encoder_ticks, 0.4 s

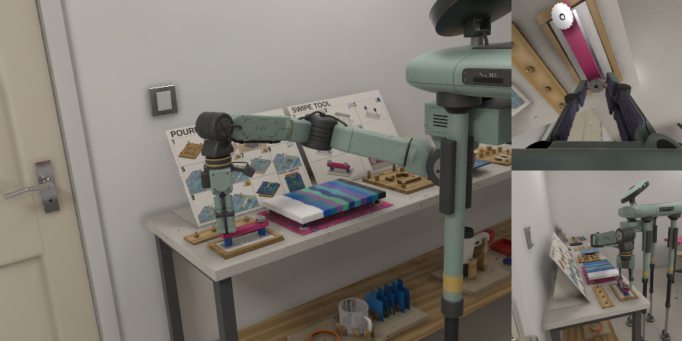R joints -31 103 -81 72 -80 102 -140, 454 556 72, 0 0 -100, -91 42 0, 31. Torso joints 580. Base. Camera -660 1100 539, 83 -48 -26, -52 -85 -9
1699,3219,1127,2865,1137,3214,452,31,580,0,0,2048

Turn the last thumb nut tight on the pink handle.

1699,3212,1136,2866,1126,3221,199,31,580,0,0,2048
